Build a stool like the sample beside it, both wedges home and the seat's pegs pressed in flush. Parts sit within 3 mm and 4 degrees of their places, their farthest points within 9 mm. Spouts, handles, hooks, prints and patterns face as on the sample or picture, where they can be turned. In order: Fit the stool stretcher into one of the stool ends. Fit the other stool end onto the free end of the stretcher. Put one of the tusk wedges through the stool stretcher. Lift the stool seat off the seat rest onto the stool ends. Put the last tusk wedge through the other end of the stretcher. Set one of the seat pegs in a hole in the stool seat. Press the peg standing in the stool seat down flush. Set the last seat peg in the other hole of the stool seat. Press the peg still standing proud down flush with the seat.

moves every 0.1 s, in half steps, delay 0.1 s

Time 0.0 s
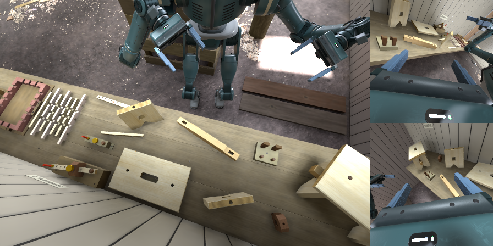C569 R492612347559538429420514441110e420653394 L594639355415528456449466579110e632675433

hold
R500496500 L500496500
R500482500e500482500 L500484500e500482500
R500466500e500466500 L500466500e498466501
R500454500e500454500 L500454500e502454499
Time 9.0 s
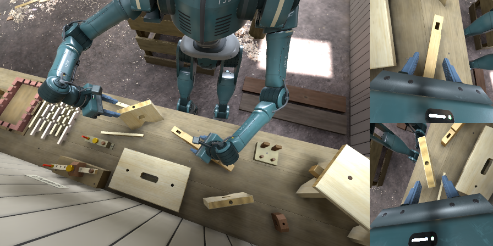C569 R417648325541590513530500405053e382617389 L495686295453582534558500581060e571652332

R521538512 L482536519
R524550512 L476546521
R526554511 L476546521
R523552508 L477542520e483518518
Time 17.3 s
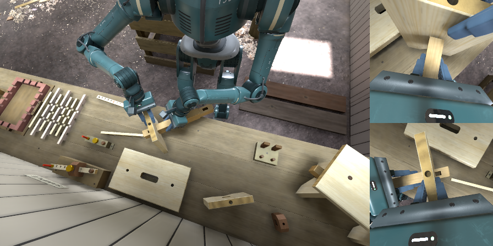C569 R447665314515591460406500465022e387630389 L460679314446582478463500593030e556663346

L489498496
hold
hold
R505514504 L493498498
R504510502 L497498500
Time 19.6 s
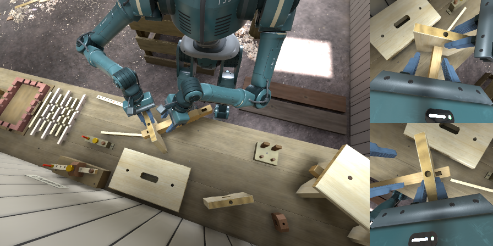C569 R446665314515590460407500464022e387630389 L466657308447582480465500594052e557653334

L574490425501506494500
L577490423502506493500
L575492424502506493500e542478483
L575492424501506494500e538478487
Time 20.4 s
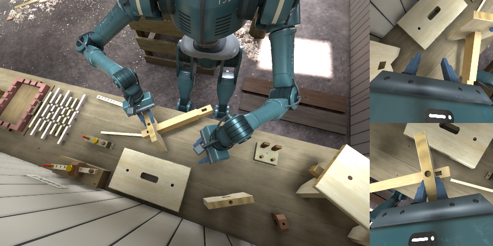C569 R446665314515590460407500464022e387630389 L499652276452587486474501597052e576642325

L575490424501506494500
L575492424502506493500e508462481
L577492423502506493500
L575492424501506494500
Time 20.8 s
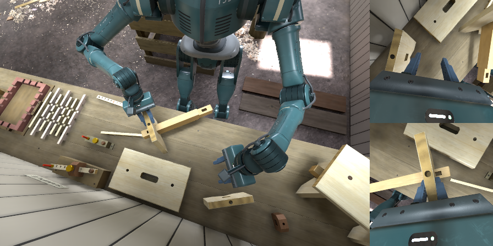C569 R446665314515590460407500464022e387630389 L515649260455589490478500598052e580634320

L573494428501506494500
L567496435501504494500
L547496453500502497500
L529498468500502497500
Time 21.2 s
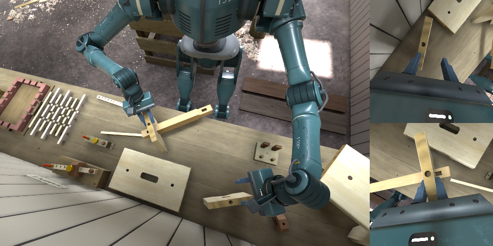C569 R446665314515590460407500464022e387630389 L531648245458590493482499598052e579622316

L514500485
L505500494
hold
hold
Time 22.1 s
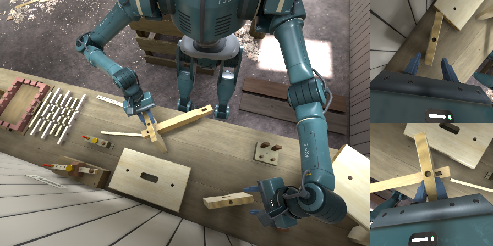C569 R446665314515590460407500464022e387630389 L535648240459591494483499599052e577618314

L481542494
L478552494
L476554495
L478552497
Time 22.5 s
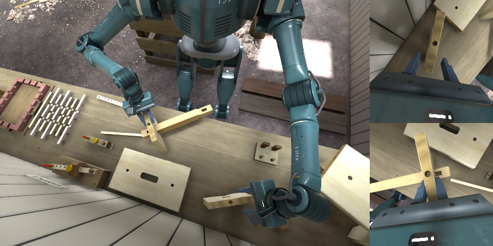C569 R446665314515590460407500464022e387630389 L531656239458591494484499599052e574620314

L482538496
L488526497498500501500
hold
hold
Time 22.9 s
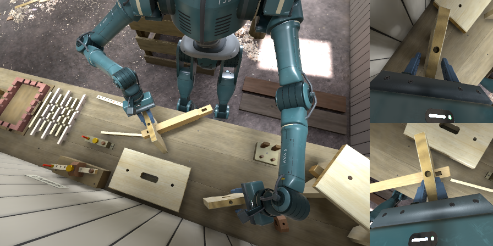C569 R446665314515590460407500464022e387630389 L527664239458591494484500599052e570622314

hold
L500502500500500500460
L500502500500500500460
L499502498500500500460
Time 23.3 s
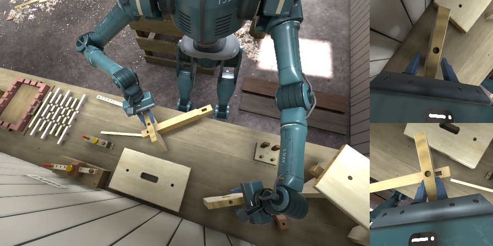C569 R446665314515590460407500464022e387630389 L527665239458591493484500599046e571622314

L499502498500500500463
hold
hold
hold
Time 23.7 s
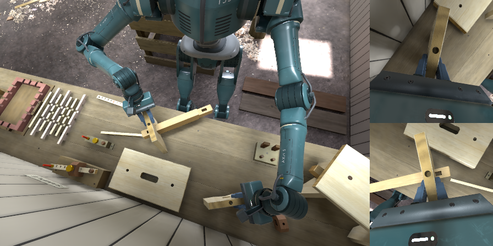C569 R446665314515590460407500464022e387630389 L527665239458591493484500599022e570622314

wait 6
R503502500503504500500 L500500503502498499500
R504498502503510500500 L501492514502492499500
R506492505502516499500 L502484529500484500500e539542519
R510486507502526499500 L501476544500476500500
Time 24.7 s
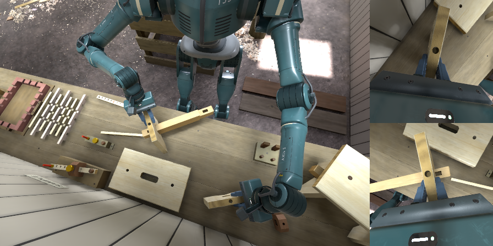C569 R447665314513591460405500468022e387630389 L527664241459591492480500598022e572624315

R514480509502532499500 L500472557500468500500
R517478510500536497500 L500476567498464501500
R517482512500536497500 L500484570500462503500
R518492514500536497500 L500492570501464502500
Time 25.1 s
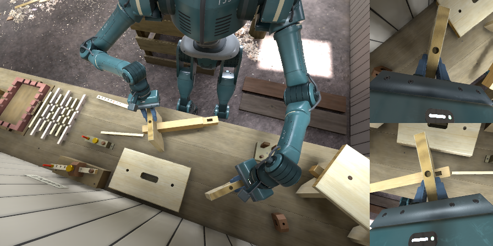C569 R449662316502591459400499493022e390632384 L527660253463591481457501590022e584635322

R517500512500536497500 L500496567501464502500e529538536
R516504511499534498500 L502498566501462502500
R514506512499528498500e514504482 L501498569500462500500
R512506509499520496500e505492486 L503498570500462500500
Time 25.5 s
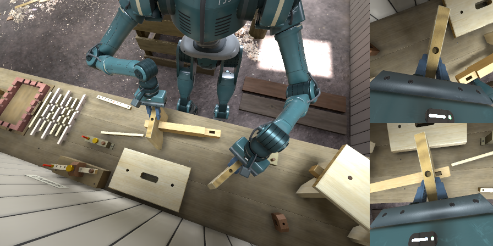C569 R453663319491591460402499520022e396636377 L528659268469591472433500574022e591643330

R506502505498512497500e498490491 L501498569501464502500
Re496490495 L500498567501464502500e519510518
R501498502499502498500e493486498 L501500569500462500500e528492511
R500498500 L504502569500462500500e532484506
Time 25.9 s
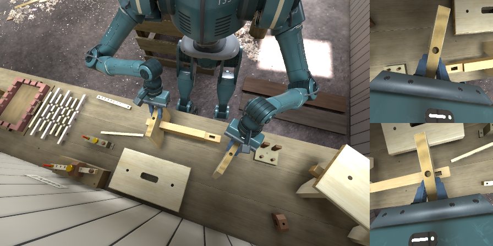C569 R454664320488591461404499527022e396635375 L528659282478591464415500553022e595648336

L503508568501464502500e525486504
L502516556501470502500e518488501
L502520546500476500500e514492502
L502522529500484500500e511494502
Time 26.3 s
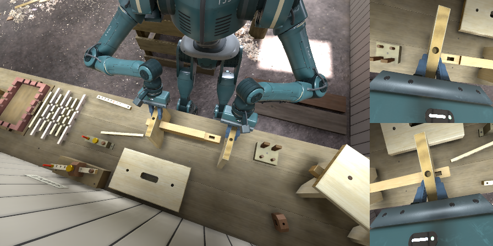C569 R454664320488591461404500528022e396634375 L529662296487591460405500531022e601645337

L501522514e510494503
L501518504e510492500
L500512500e509492498
L500512500e506496501
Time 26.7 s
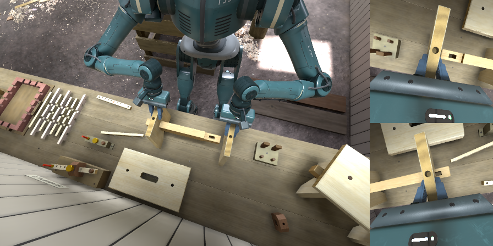C569 R454664320488591461404500528022e396634375 L529665298489591459403500526022e603643337

Le504500505
L501514502
hold
hold
hold
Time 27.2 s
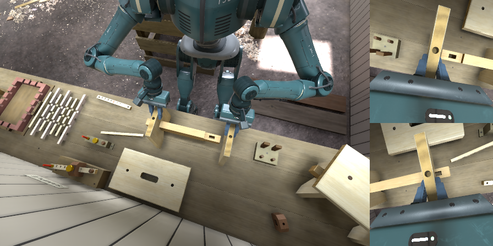C569 R454664320488591461404500528022e396634375 L529665298489590459403500526022e604642337

R504496499
R509498498
R514500495496498498500
R520500493495498496500
R525500494e508496484
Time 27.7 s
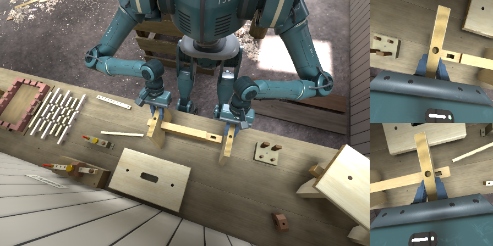C569 R456664319489591460404500527022e397634374 L529665298489590459403500526022e604642337

R527500492498500497500e509490478
R524498492e512490479
R525496494e511496484
R525496494e508500491
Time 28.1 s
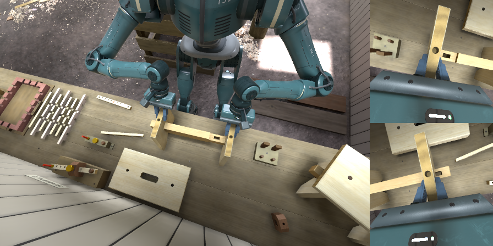C569 R459665318487591460404499528022e399633369 L529665298489590459403500525022e604642337

Re504498495
R519498496
R519498496e499496498
Re499496498
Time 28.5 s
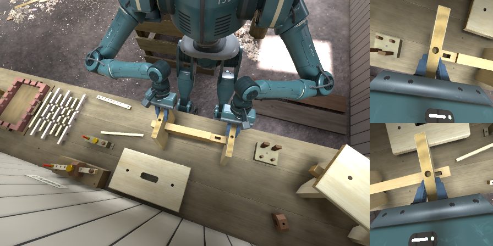C569 R460665318487591460404498528022e400632368 L530665298490590459403500524022e604642337

hold
L490514503
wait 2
R518498497
R513498498
R506498498
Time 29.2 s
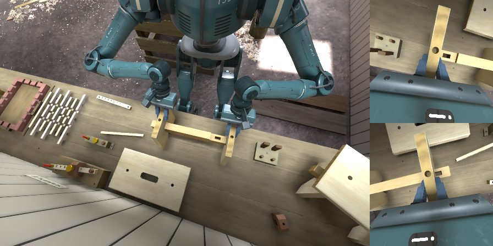C569 R460664318486591460404498528022e399631367 L530665298490590459403500524022e604642337

R498498501
R491496502
R488496501
R487496500 L494514502502502503500
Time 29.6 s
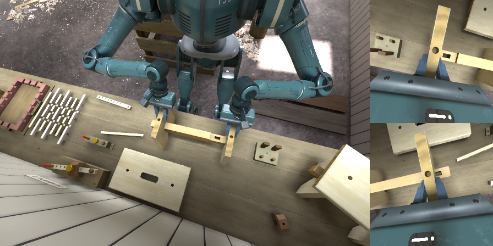C569 R459664319489591459404501527022e397631370 L529665298490590459403501525022e603642336

hold
R497498500
hold
hold
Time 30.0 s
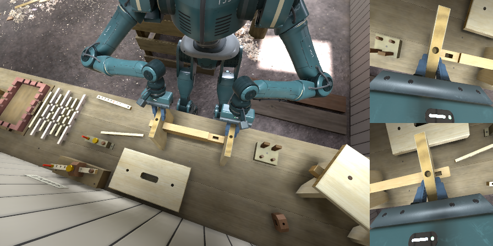C569 R457664319490591459404501527022e396630372 L529665298490590459403501525022e603642336

hold
R502498499
R503498498
R506498495
R511498494
R514498495
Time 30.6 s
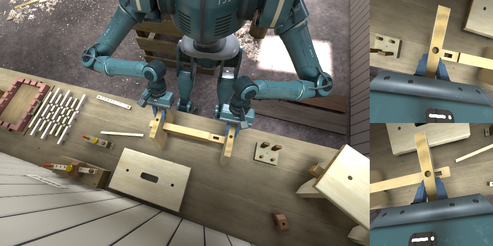C569 R458664318490591459404501527022e396630371 L529665298490590458403501525022e603642336

R515498494
R515498494
R514498495
R510498497
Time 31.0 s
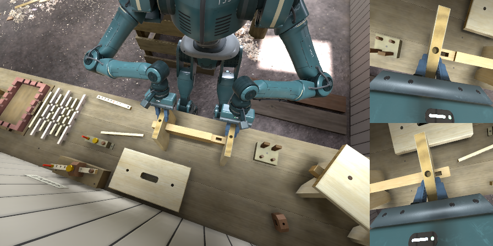C569 R461664317489591459404501527022e399631369 L529665298490590459403501525022e603642336

hold
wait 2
R503498498
R506498498
R516500495
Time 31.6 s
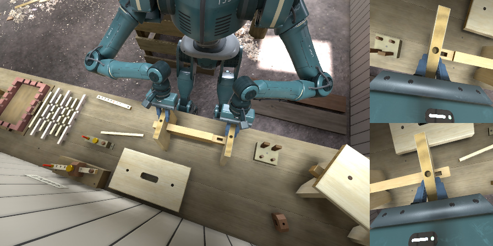C569 R461665317489591459404501527022e400632368 L529665298490590459403501525022e603642336

R527502492498500497500
R539502489e522496473
R548502487e525488466
R549502489e529488466
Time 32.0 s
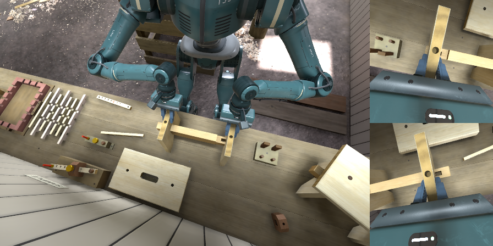C569 R467665316489590458404501528022e403632364 L529665298490590459403501525022e603642336

R547502490e526484468
R538502491498498497500e522486473
R531500492499498498500e519488478
R522502493e514488485
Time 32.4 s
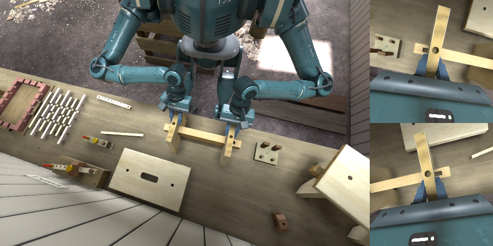C569 R475665314488590458404500527022e409628356 L529665298490590459403501525022e603642336

R516502495499498498500e510484487
R516502495e504484489
Re504488492 L492514503
R515504496
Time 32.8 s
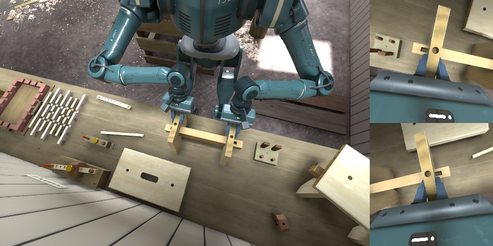C569 R476665313487590459404499528022e411625354 L530665298490590459403500525022e604642337

hold
hold
R510502497 L492510503
R506500498 L495506504
R503500498 L498502504
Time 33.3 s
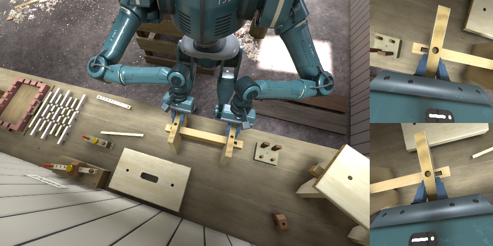C569 R476665313486590459404498528022e411624353 L530665298489590459403500525022e604642337

R502500499498498497540 L498500504501502502524
R500498500498498497540
R500500500499500498540
R500502500499500498540
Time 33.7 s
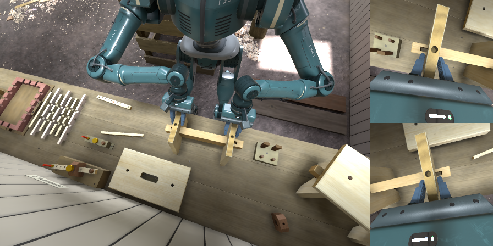C569 R476665313488590458404500527035e410624354 L530665299489591459403499525038e604642337

R500502500500500500540 L502500499
R498500501500500500540
R500500500500500500539
hold
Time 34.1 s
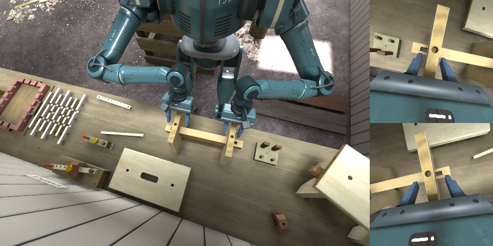C569 R476665313488590458404500527071e410624354 L530665299488591459403499525046e605642337

R500502500
hold
hold
hold
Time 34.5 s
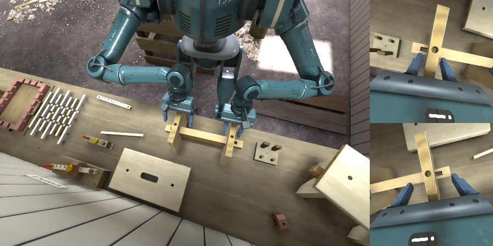C569 R476665313488590458404500527097e410624354 L530665299488591459403499525046e605642337

hold
R500498500500498500500 L500498500
R498492497500496500500 L500492500
R492474489500490500500 L500472500500502500500e502476483
R484458482500482500500 L502452499500504500500e505458474
R478444474500472500500 L506432498500506500500e507444470
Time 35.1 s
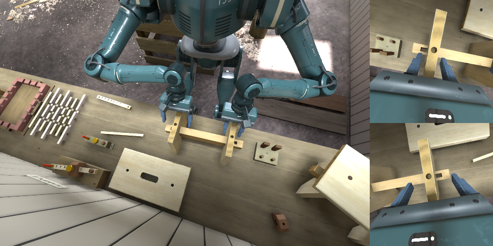C569 R475661311490590457402500522097e409622354 L530661299488591459404499526046e605640336

R474436469500466500500 L509422498502510499500e510438470
R470448467500464500500 L516438498502518499500e523448488
R469466466500464500500 L522462496500524500500e534468509
R471484464500462500500 L528490494500530500500
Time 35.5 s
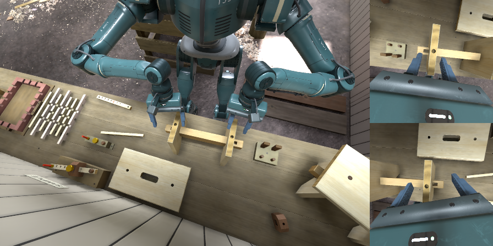C569 R469650305501590456400500497097e402614358 L532647298485591461407500536046e608628330

R472494466500462500500 L531508492500534500490
R469500466500462500500 L534518492500536500500
R470502467501462502500 L535522494500538500500
R470502467501462502500 L535526494500538500500
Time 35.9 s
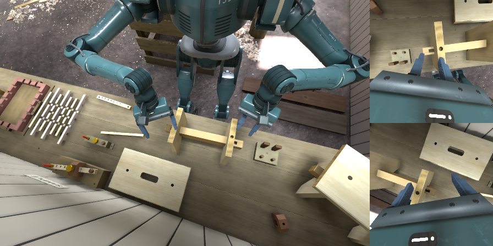C569 R462648297513590459405500469097e396612363 L539648297475591466419500559036e618625338

R470500467500462500500 L535530494500538500500
R468500467500462500500 L535530494498538501500
R469502468500462500500 L535532494500538500500
R472508469498464501500 L536532495500538500500
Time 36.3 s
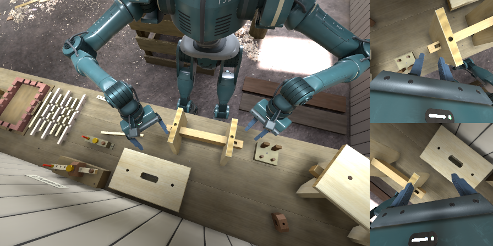C569 R456649290524591465418500443097e394612365 L547655295467591474439500579036e627620347

R472520469498464501500 L538532494501538502500
R471542472500464500500 L536530495500538500500
R471564472500466500500 L535530494500538500500
R471586472500466500500 L536532495500538500500
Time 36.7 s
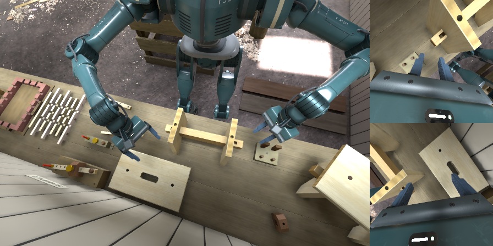C569 R449655284533591473436500424097e395613364 L555662294461591485464500593036e632617353

R474596472498468501500 L536532495500538500500
R474600475498468501500 L538532497500538500500
R474598475498468501500 L539532496500538500500
R475588476498472501500 L539532496500538500500
